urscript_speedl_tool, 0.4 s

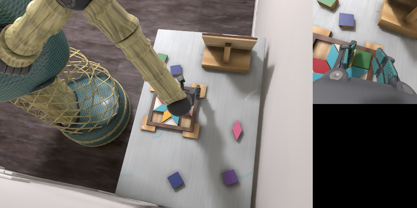R -31 1025 480, 14 80 59, 98 -1 -22, 55. Camera 1077, -15 91 38, 99 17 0

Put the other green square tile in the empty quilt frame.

speedl(in_tool([0.096, -0.061, -0.014, -0.02, -0.05, 0.05]), a=5)
rq_move(129)
